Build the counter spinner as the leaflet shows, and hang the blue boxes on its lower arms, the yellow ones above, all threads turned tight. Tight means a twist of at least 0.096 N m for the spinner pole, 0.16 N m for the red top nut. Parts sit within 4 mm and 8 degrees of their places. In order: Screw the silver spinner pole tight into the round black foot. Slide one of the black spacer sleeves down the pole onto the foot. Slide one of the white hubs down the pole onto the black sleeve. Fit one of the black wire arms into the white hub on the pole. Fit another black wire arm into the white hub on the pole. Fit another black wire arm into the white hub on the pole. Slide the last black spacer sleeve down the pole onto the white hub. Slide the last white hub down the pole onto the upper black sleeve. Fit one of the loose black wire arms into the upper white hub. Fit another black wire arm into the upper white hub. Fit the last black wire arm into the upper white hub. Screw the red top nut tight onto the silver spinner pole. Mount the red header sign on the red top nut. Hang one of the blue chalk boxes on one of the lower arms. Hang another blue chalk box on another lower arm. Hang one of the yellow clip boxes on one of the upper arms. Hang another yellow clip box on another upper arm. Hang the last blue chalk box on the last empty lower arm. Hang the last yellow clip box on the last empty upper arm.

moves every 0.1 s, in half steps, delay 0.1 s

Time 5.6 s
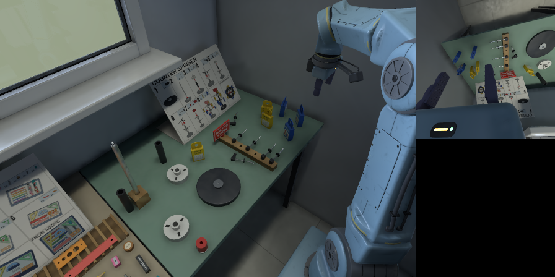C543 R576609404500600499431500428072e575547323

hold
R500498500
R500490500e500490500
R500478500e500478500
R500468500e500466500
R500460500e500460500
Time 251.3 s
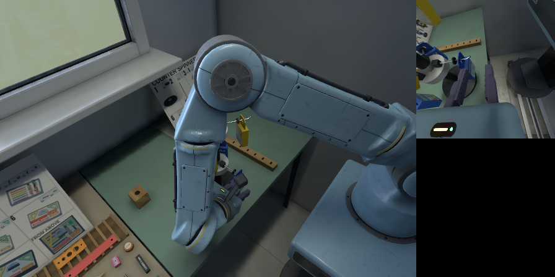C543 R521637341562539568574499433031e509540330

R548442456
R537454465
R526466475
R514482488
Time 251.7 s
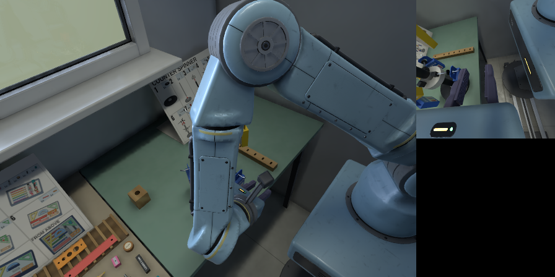C543 R530626333562539568574500432031e515530326

hold
R500500500
hold
hold
R500508500e499510506
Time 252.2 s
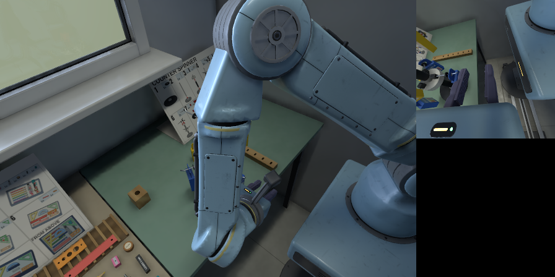C543 R531624332563539568573500432031e515529326

R500522500e499524506
R500536500e500536502
R500548500e496546499
R500550500e494548499
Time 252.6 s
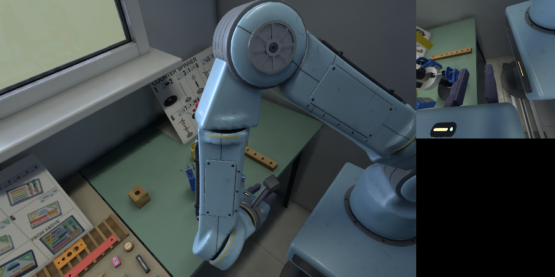C543 R531629332563539568573499432031e515534327

R500542500e498542500
R500540500e500540500
R500540500e500540500
R500540500e500540500
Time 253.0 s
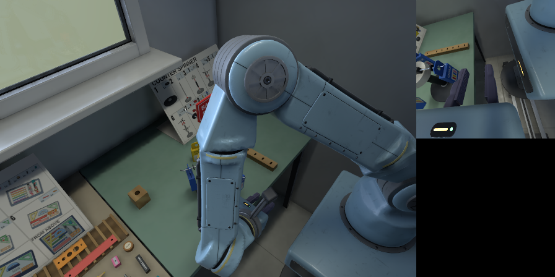C543 R531640332563539568573499432031e514547326

R500538500e502538500
R500540500e502540500
R500538500e504538501
R500528500e508530501
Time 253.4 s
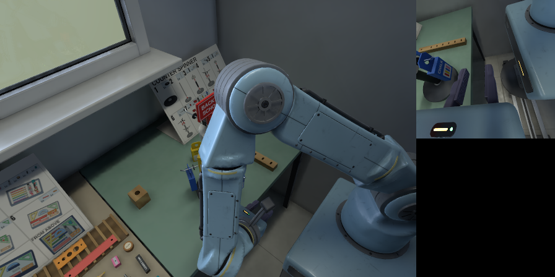C543 R531648332563539568573499432031e514553326

R500512500e506514501
hold
hold
hold
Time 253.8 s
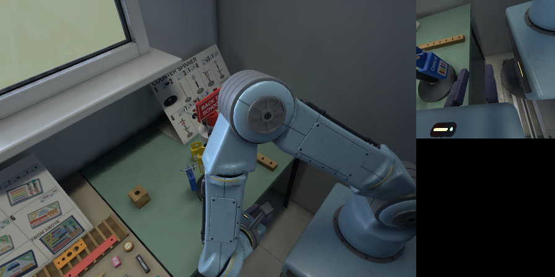C543 R531651332563539568573500432031e516557327

hold
B500501500
B500505500
B500513500
B500523500
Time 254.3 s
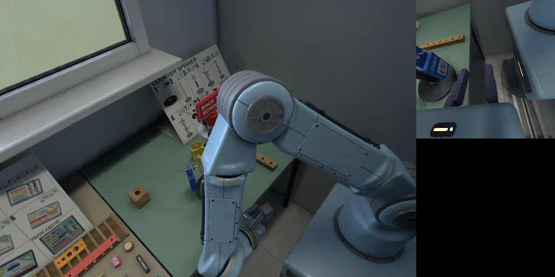C543 R531651331563539567573500432031e515557326

B500533501
B500543501
B500551501
B500556501
